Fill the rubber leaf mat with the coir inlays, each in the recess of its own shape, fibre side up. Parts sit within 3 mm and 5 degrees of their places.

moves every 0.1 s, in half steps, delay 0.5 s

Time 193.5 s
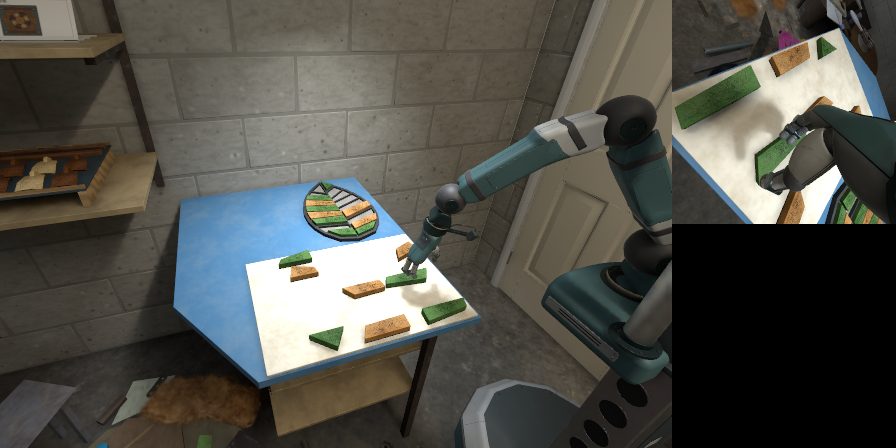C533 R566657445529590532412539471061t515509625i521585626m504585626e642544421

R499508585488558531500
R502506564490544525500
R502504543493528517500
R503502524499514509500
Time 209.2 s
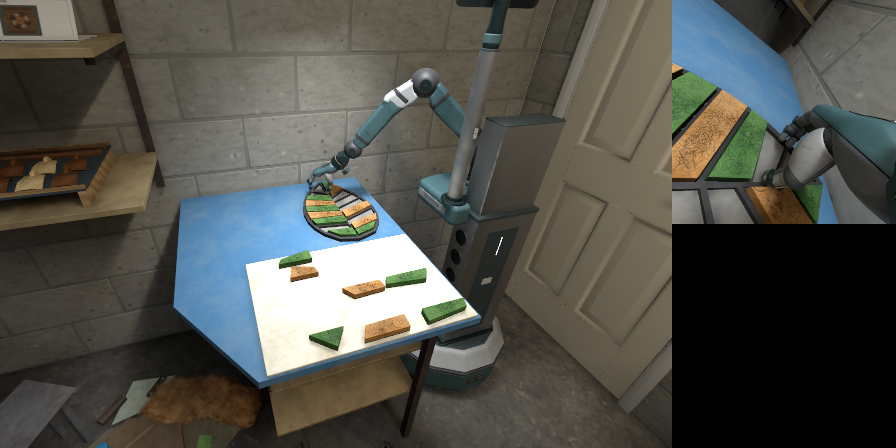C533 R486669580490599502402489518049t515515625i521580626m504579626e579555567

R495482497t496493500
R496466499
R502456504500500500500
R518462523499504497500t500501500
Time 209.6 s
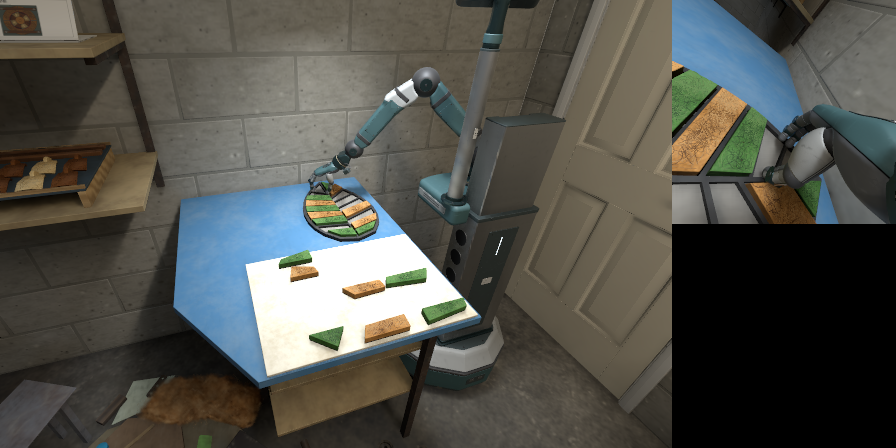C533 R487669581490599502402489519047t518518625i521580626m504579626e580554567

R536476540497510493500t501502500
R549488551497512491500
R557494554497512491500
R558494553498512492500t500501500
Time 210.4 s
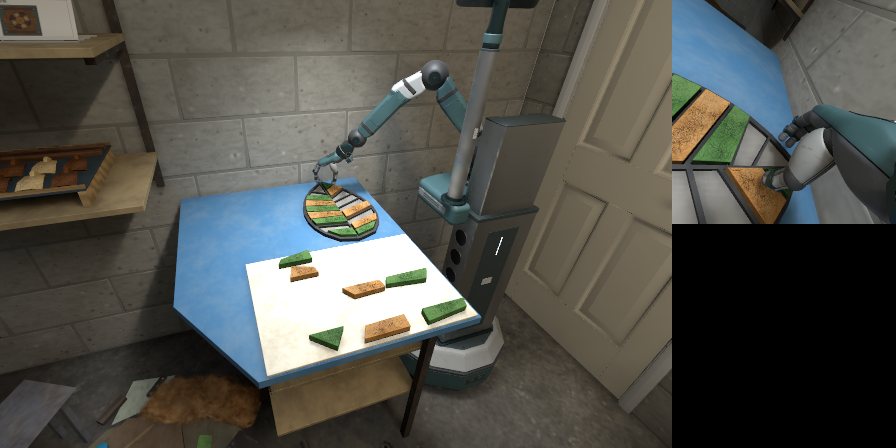C533 R495659589495600501403494525052t515513625i521580626m504579626e589547569

hold
hold
hold
R483498496
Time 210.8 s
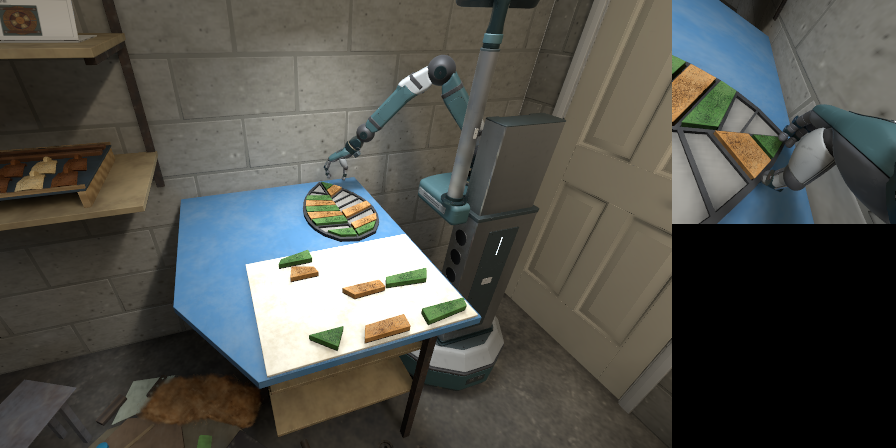C533 R505659597499600500406500533051t515513625i521580626m504579626e594544571

R465498488500496500500
R442500479500492500500
R428500470500490500500
R425500465499490502500
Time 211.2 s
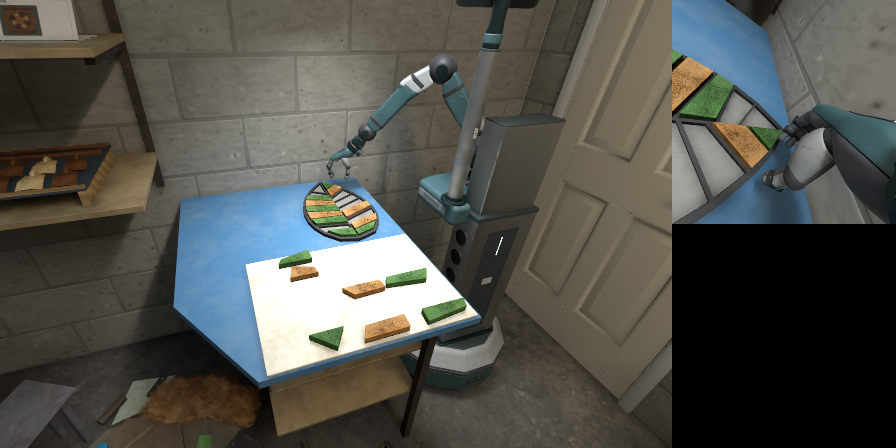C533 R507659598500600500406500533051t515513625i521580626m504579626e594544571

R430500464499490502500
R446500470
R463500479499494502500
R482500487
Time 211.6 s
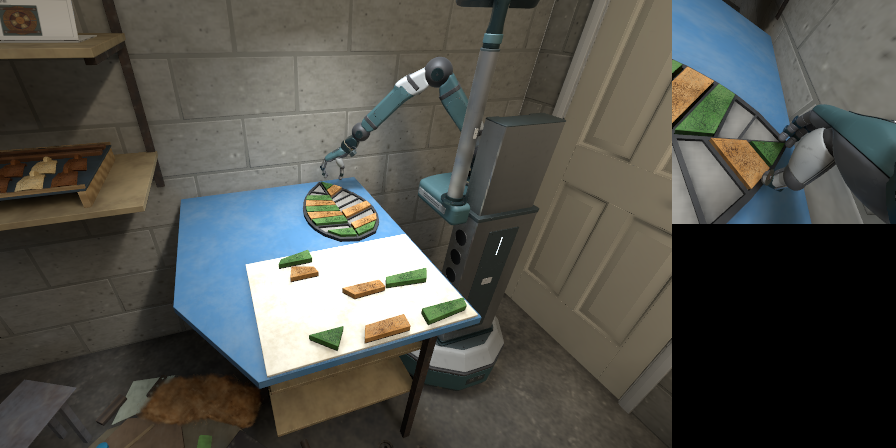C533 R496659594501600500404501528051t515513625i521580626m504579626e588548571

hold
hold
R502498501500500500500
hold
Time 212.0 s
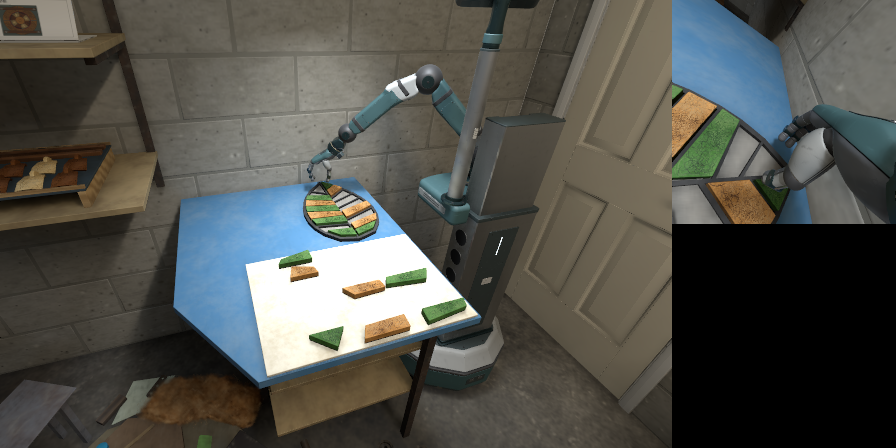C533 R484659588501600500403501523051t515514625i521580626m504579626e582553569

hold
hold
B496500500
B484500500
B468500500
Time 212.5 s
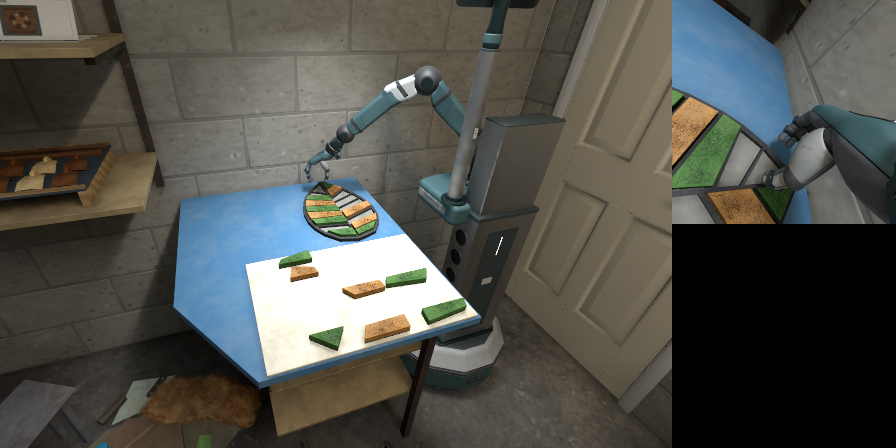C533 R484659588500600500403500523051t515514625i521580626m504579626e581553569

R502498494 B454500500
B447500501
B448500501
B456500500
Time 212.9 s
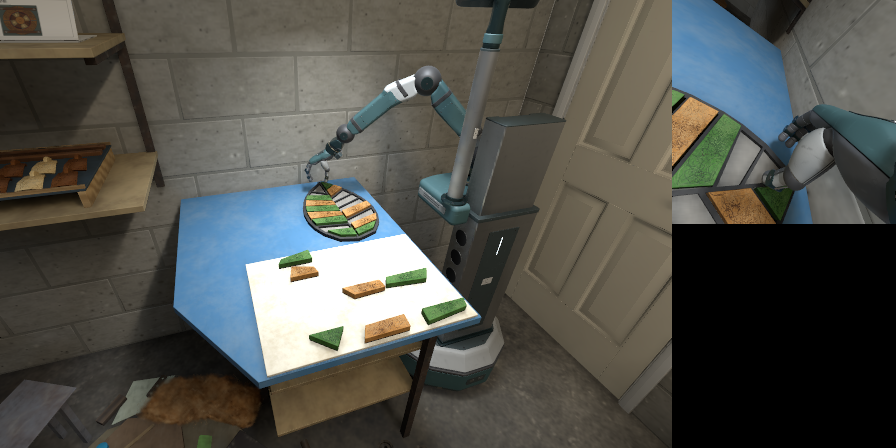C533 R484659586500600499403501523051t515514625i521580626m504579626e582553567

B470500500
B486500500
hold
hold
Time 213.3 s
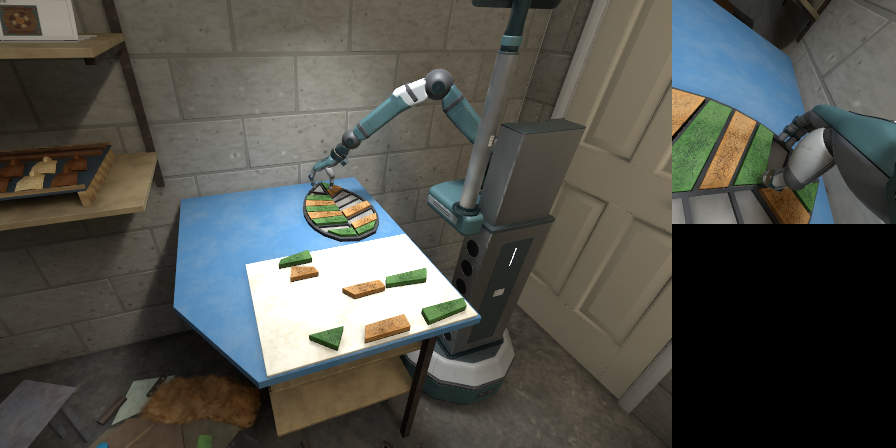C533 R491659566500600500403500523051t515514625i521580626m504579626e588553547

hold
hold
hold
hold
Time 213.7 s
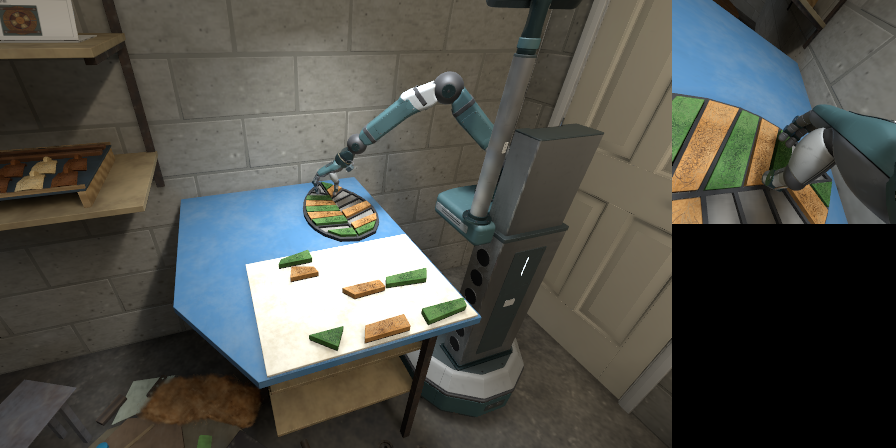C533 R493659558500600500403500523051t515514625i521580626m504579626e591553540

R488500479500496500500t500489500i500512500m500512500
R472502456500490500500t501481500i500523499m500523500
R457504429503484499500t500470495i500532493m500533495
R449504409503480499500t501475493i500525491m500523494
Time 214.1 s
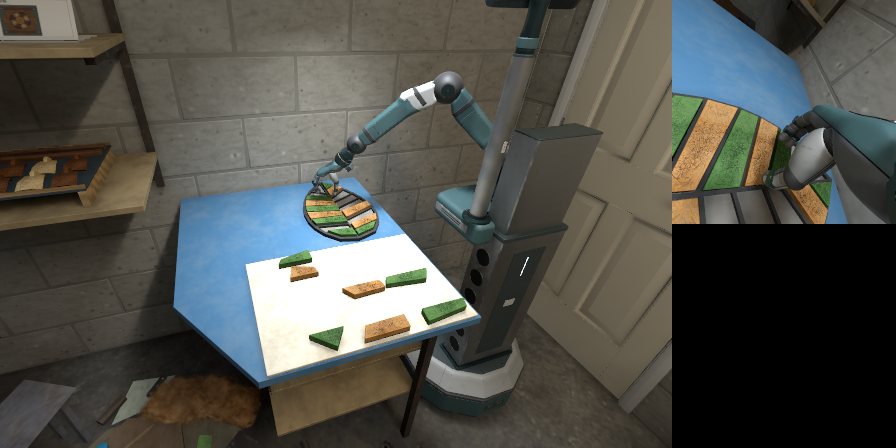C533 R493659558500600500403500523051t515514625i521580626m504579626e591553540

R446502392502478501500t499482492i500515492m500515493
R448504381502478501500t499490495m500508496
R455504379502478501500t499495497
R459506377502478501500t500498499i500501500
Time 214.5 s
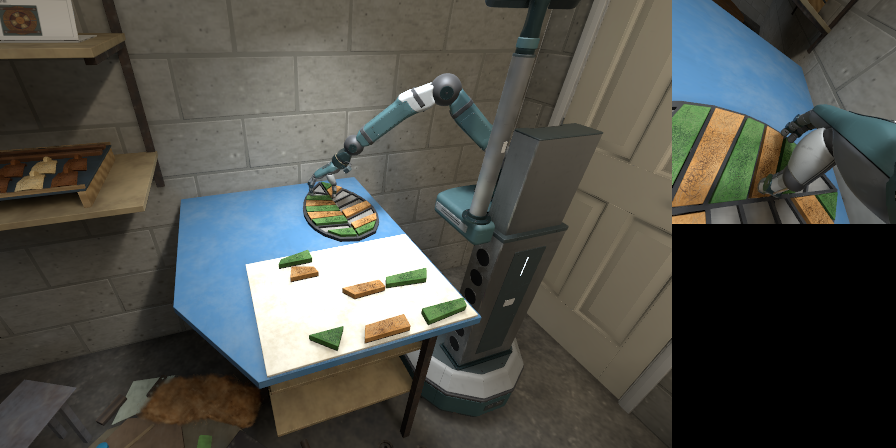C533 R488659550501600500401501516093t515495624i521603624m504602625e588555537

R466506374502478501500
R471506373502478501500
R480506371502478501500
R485506370502478501500
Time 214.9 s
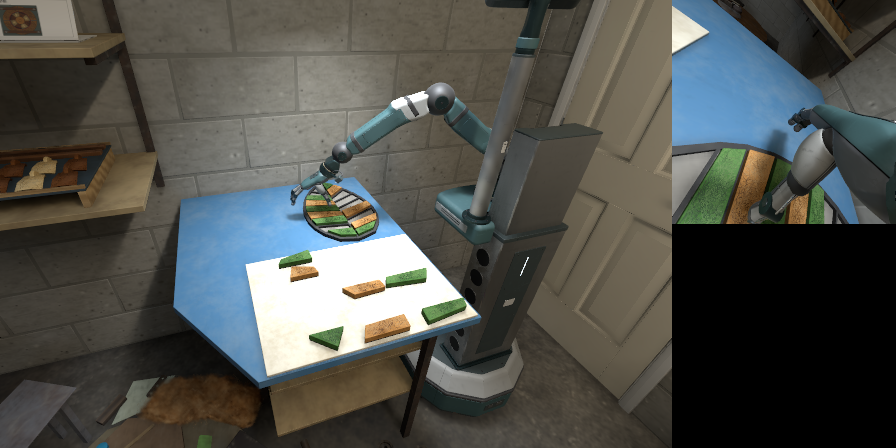C533 R478660527500600502400500500096t515476617i521617616m504618618e582562528

R491506369502478501500
R497506371502478501500
R504506379502480501500
R508506391501482503500
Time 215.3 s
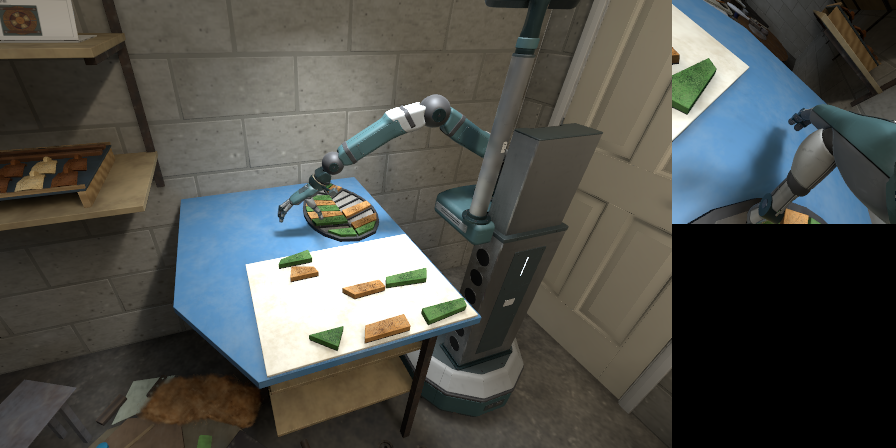C533 R471661502500600503401501484096t515476616i521618617m504619618e577568518

R508504415501486503500
R508502440500490500500
R504500469
R504502488
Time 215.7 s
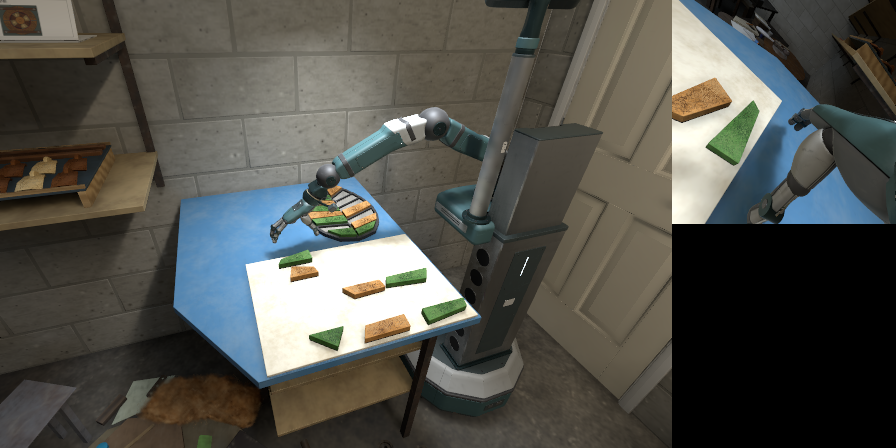C533 R470663476499600505405501468096t515476616i521618617m504619618e575575507

hold
hold
R500512500499500502500
R498526499
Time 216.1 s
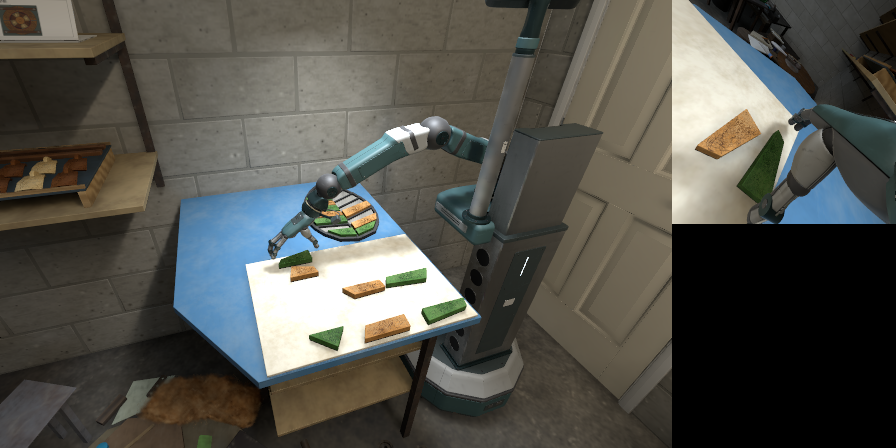C533 R471664462499600505408501461096t515476616i521618617m504619618e575579501

R500532500
R501526498
R503514499
hold
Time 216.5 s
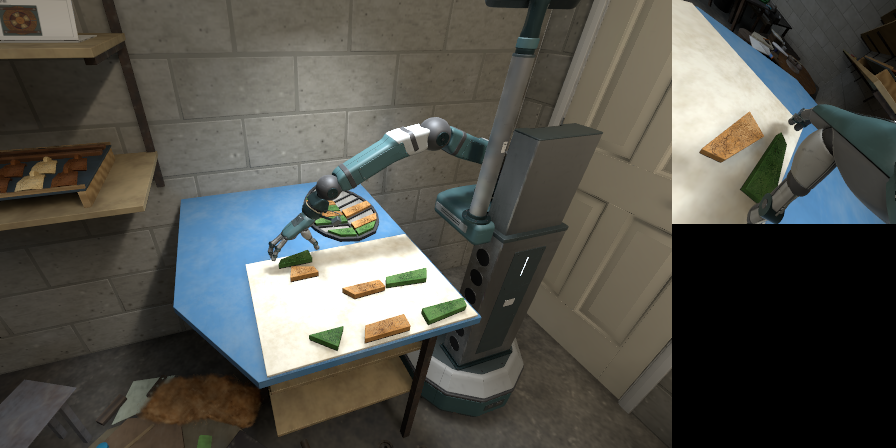C533 R471664462498600505408500461096t515476616i521618617m504619618e575579501

R500500500
Rt500502501i500494504m500493504
Rt500512507i500488507m500487507
Ri500487507m500487506
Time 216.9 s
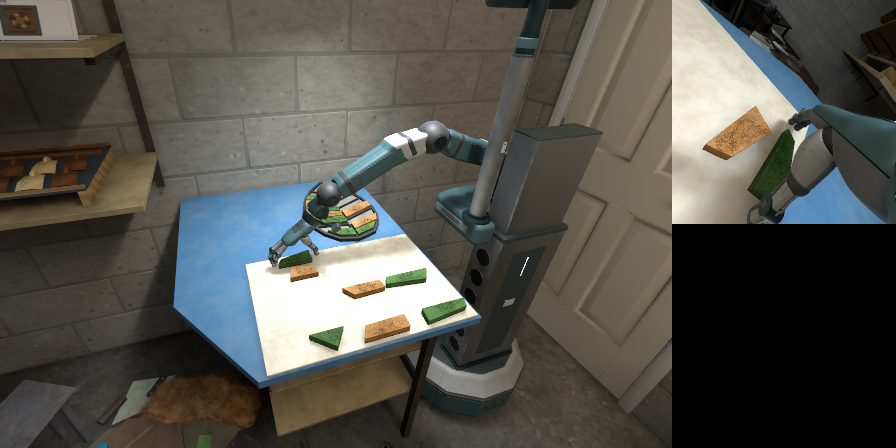C533 R471670462498600504408500461096t515476616i521618617m504619618e574582501

Ri500487505m500488503
Rt501505502i500499500m500489501
Ri500501500m500502500
Rt500509503i500501500m501503500
Rt500513503i499495501m501501500
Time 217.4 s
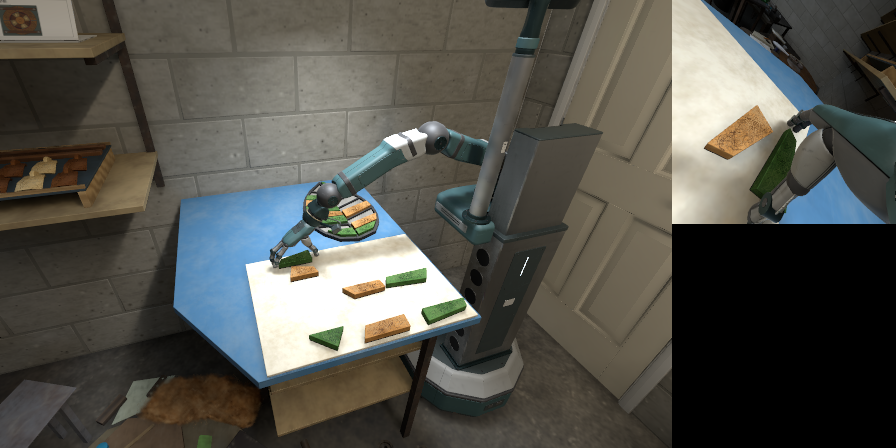C533 R471670462498600504408500461096t515482620i521610622m504610623e574582501

Rt500511503i499494502m500497501
Rt500510502i499494502m500492501
Rt500511502i500493502m501488501
Rt500511503
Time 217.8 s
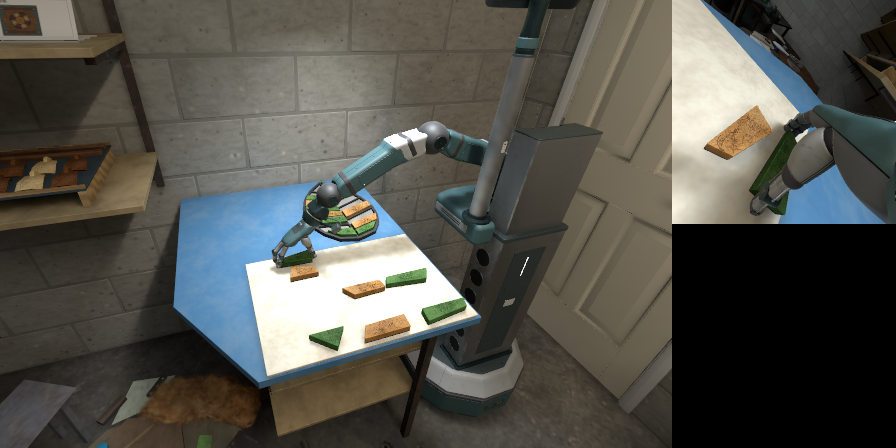C533 R471670462498600504408500461096t515486622i522607624m504605625e574582501

Ri500497501
R499496502t499512503i499500500
R499480502
R503460499
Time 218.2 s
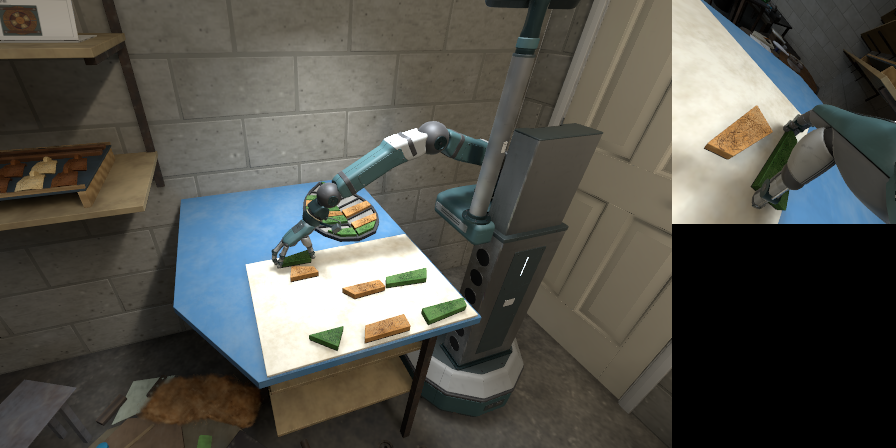C533 R471670462498600504408500461096t515490624i521602626m503607625e574582501

R521450495500498500500
R545452492502496501500
R577466490502492501500
R603480491502490501500
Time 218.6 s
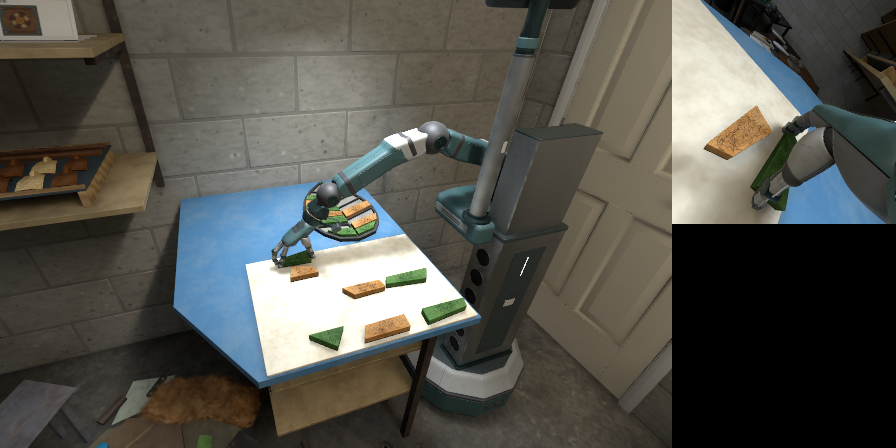C533 R471669462498600505408500461096t515490624i522599626m504606625e574581501

R620490496502490501500
R625494502503490499500
R627496506501490498500
R626498512501492498500
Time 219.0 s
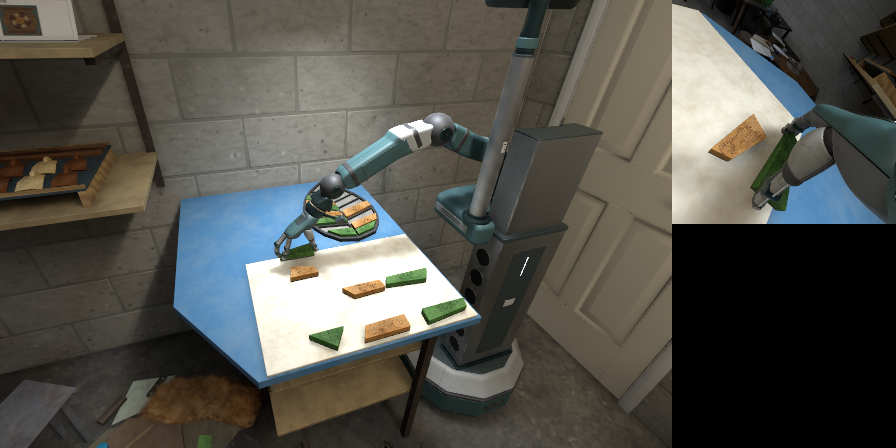C533 R477660461497600505409499459096t515490624i522597627m504606625e581569501

R625500516501492498500i499502500
R626502522503492499500
R625504526503492499500
R624504528503492499500m501491502
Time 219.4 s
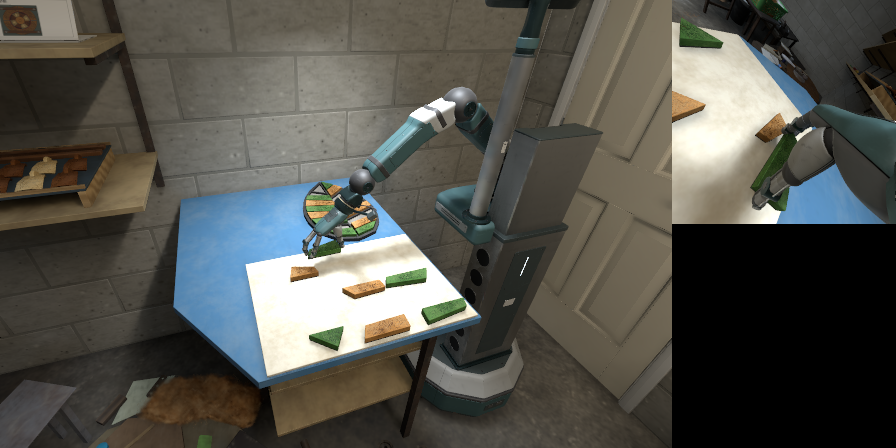C533 R502658461495600506412499452096t515490624i522597627m504606625e595552503

R622506531501492498500
R618508533501492498500m501489502
R604512533501494498500
R584516527501494498500
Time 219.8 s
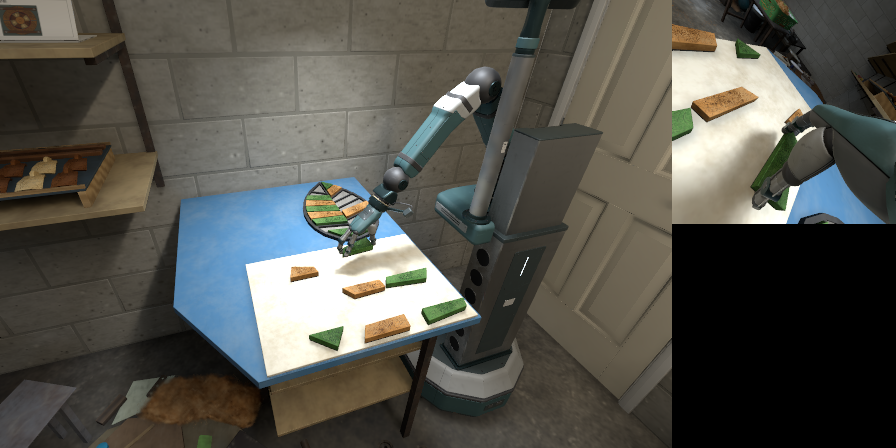C533 R528658465494600506415498447096t515490624i522599626m504606625e610541508

R556524517
R534526511
R514518505
hold
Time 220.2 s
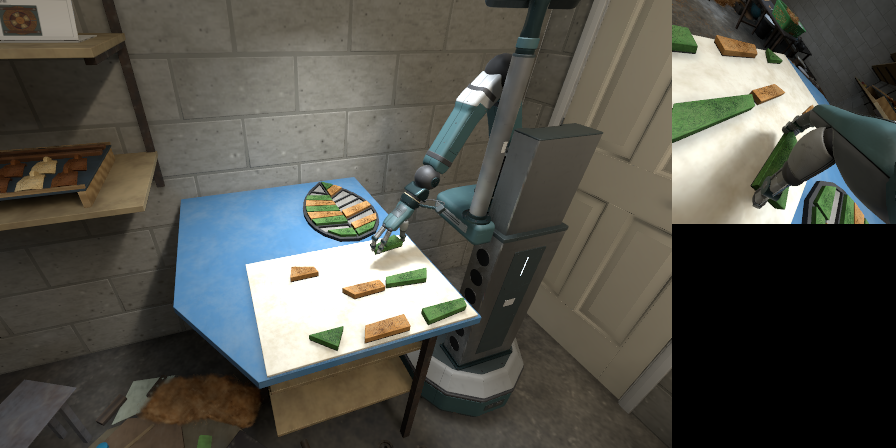C533 R553659472493600506418498443096t515491624i522599626m503607625e623534513

R500500500
hold
R500502500
R500510500
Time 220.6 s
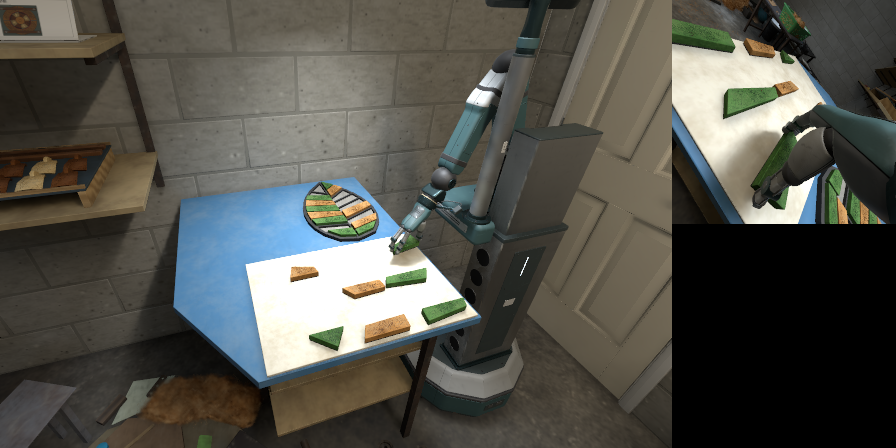C533 R563664476494600507419499441096t515491624i522599626m503607625e624534513

R500520500
R500526500501500498500
R501522498t499508502m501491501
R503512499t500503501m500497501
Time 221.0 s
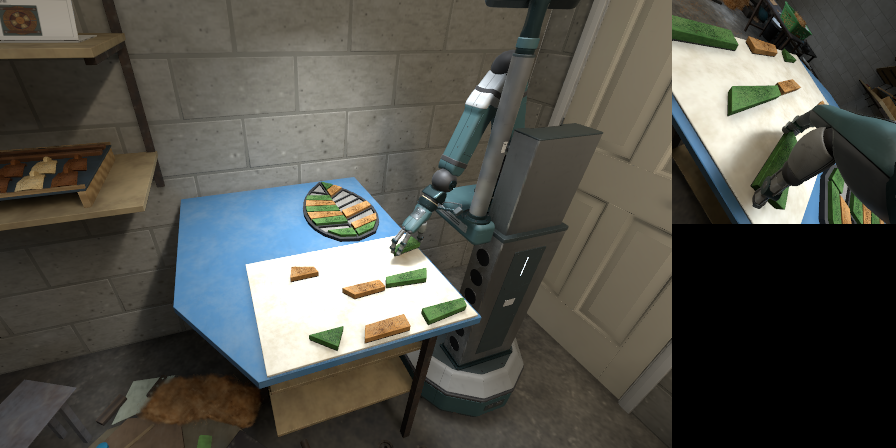C533 R564664476494600507419499441096t515491624i522599626m503607625e624534513

R502504501t500499500i500501500m500501500
Rt500497499i500503499m500503498
Rt500495498i500505498m500505496
Rt500493497i500512495m501506496
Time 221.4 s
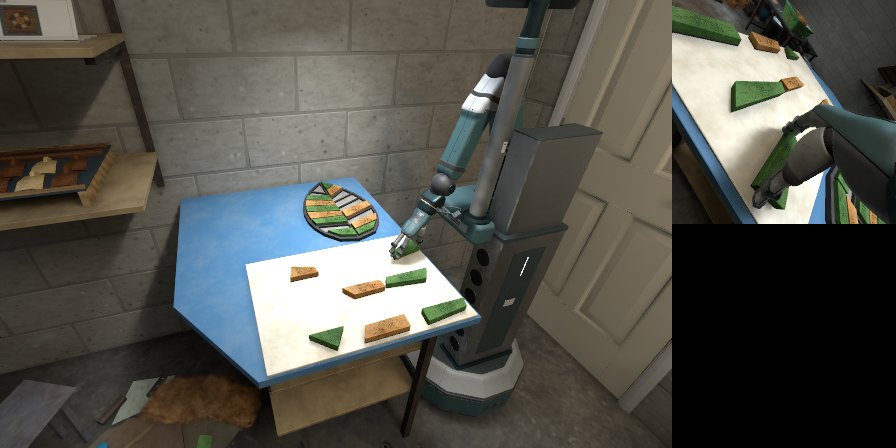C533 R563669475495600507419500441096t515491624i522599626m503607625e619536510

Ri500512495
Rt500497498i500508496m501499501
R500498500m500496502
R500484500
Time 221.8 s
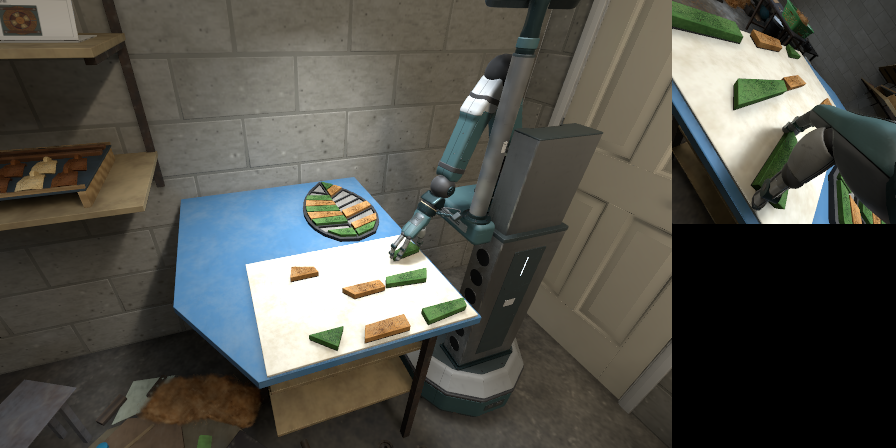C533 R564670476495600507419500441096t515488623i522600626m503610623e619536510

R500470500t502500500
R500466500t501500500
R502470501
R500482500t499500500
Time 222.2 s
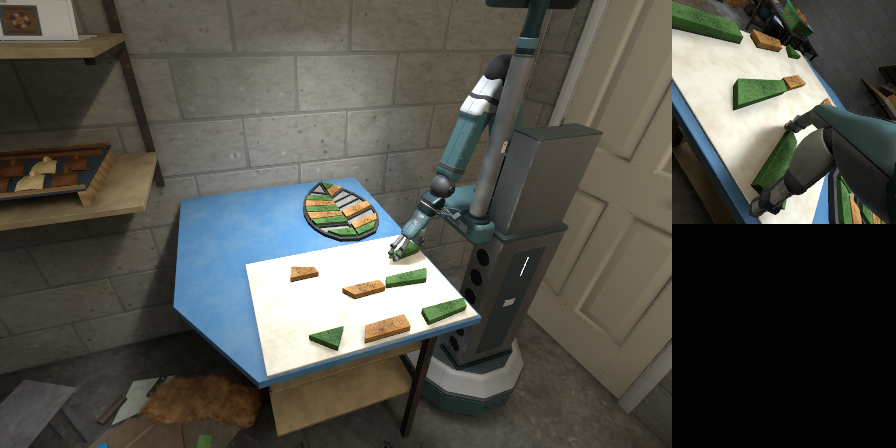C533 R564669476495600507419500441096t515483620i521607624m504612622e619536510

hold
hold
R500500500
hold
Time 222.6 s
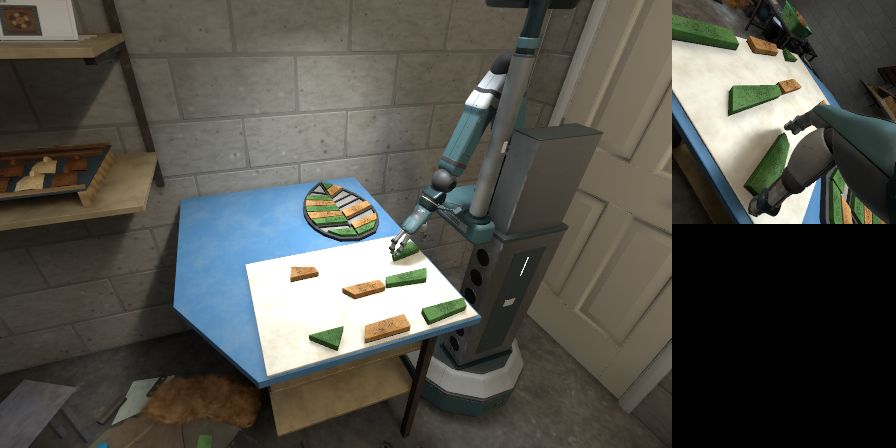C533 R564663476495600507419500441096t516483620i521606624m504611623e625534513

B496500500
B488500500
B479500500
B470500500
B462500500
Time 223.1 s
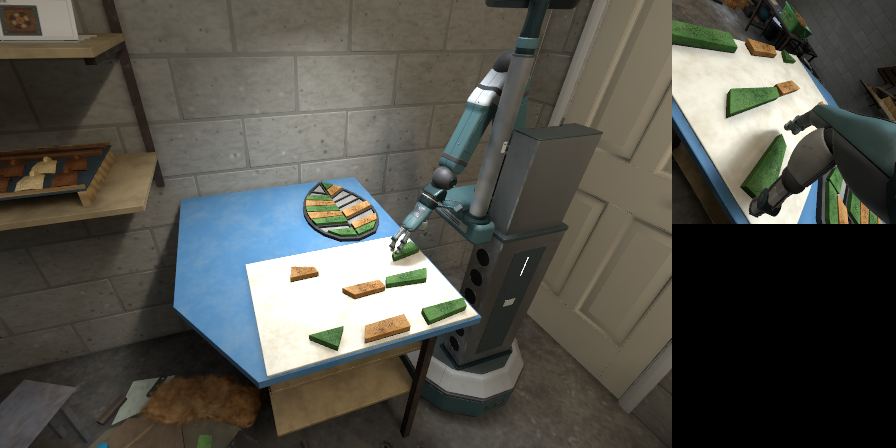C533 R564662476495600507419500441096t515483620i521606624m504611623e626533514

B454500500
B448500500
B442500500
B437500499
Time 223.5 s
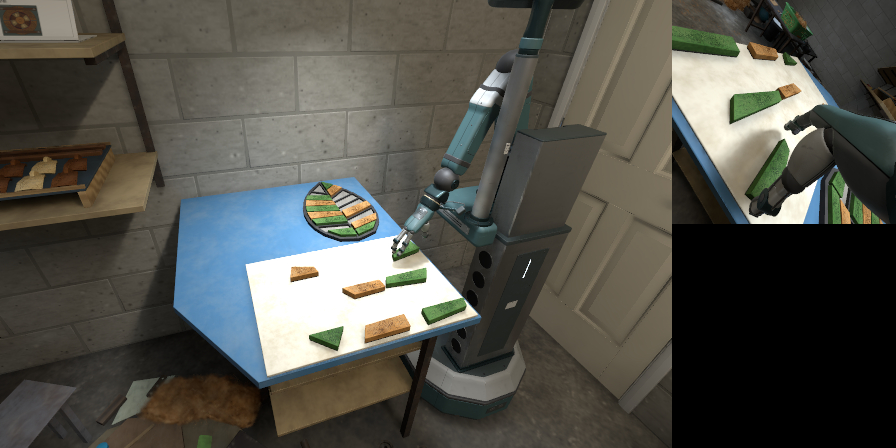C533 R566662470495600507419500441096t515483620i521606624m504611623e628533506

B432500499
B430500500
B428500500
B427500500
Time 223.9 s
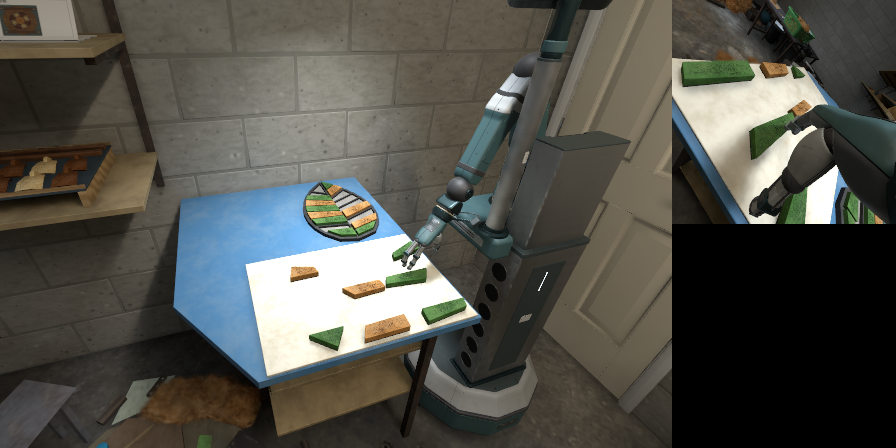C533 R571662454495600507419500441096t515483620i521606624m504611623e633533492

B427500500
B429500500
B431500500
B434500500
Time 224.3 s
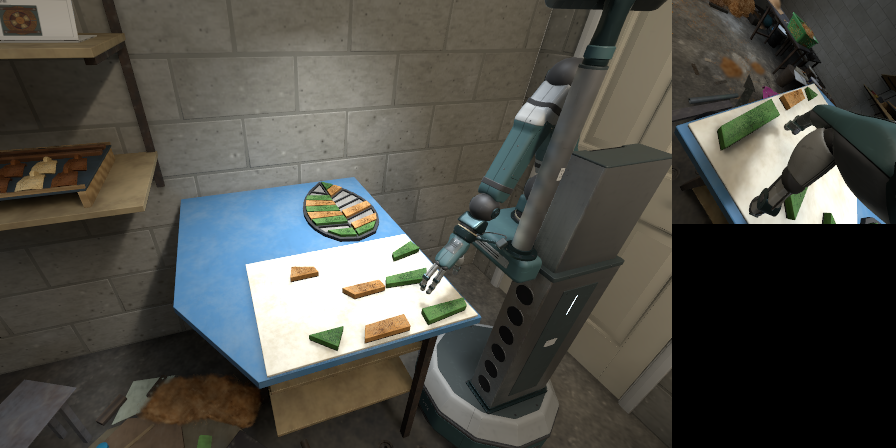C533 R581662424495600507419500441096t515483620i521606624m504611623e644533459

B439500500
B444500499
B451500499
B458500500
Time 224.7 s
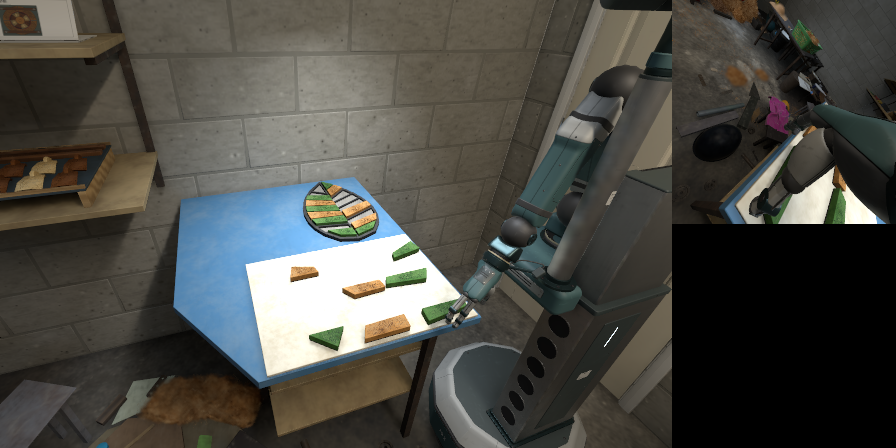C533 R590662396495600507419500441096t515483620i521606624m504611623e654533430

B466500500
Ri500504498 B474500500
B482500500
B491500500
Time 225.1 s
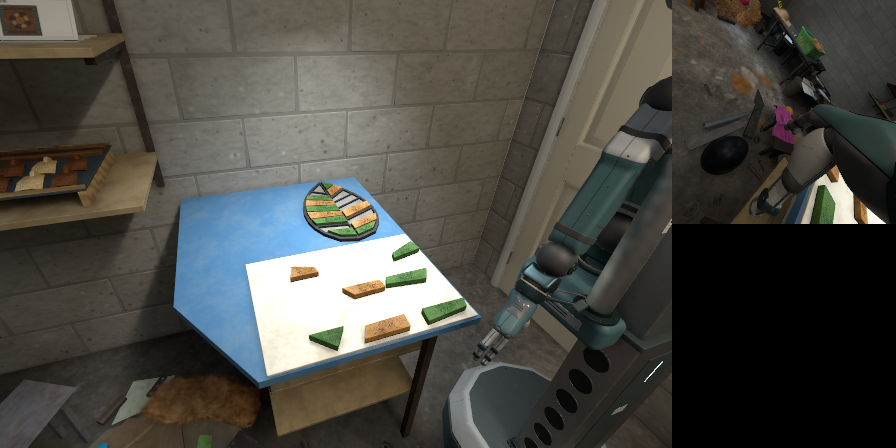C533 R598662372495600507419500441096t515483620i521606624m504611623e662533408

hold
hold
hold
hold
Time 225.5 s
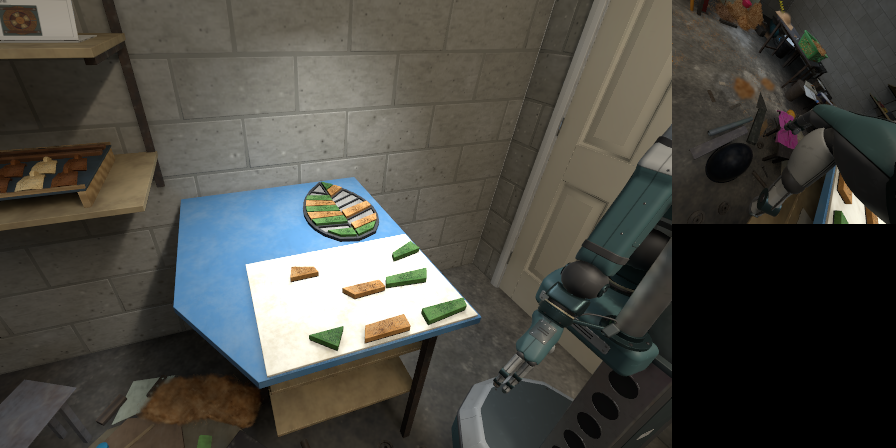C533 R603662359495600507419500441096t515483620i521606624m504611623e665533397

R484500513500508500500t500507503i500491501m500492502
R462498530498516499500t500511504i500487501m500488502
R444498546497524498500i500490501
R432498560496528499500t500507502i500488500m500488501
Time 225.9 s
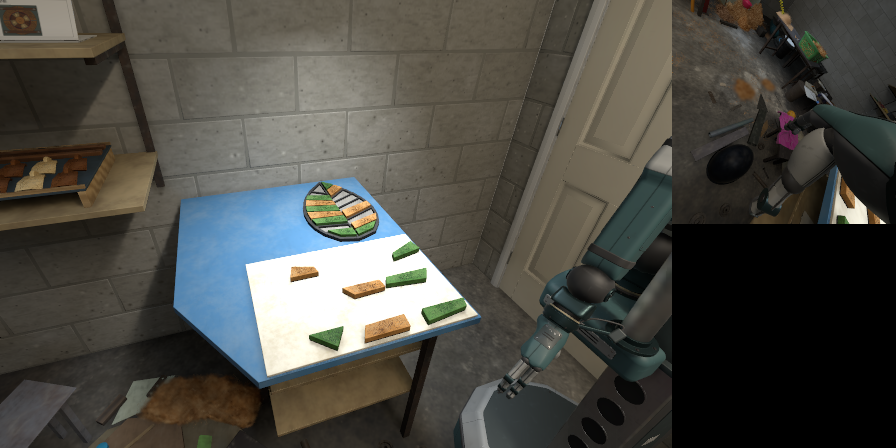C533 R603662358495600507419500441096t515483620i521606624m504611623e665533396

R423498576496532499500t500505500i500488500m500487500
R422496587496536499500t500510500i500489500m500487500
R424496596496536499500t500511500i500495500m500489500
R429498602496536499500t500512500i500497500m500495500
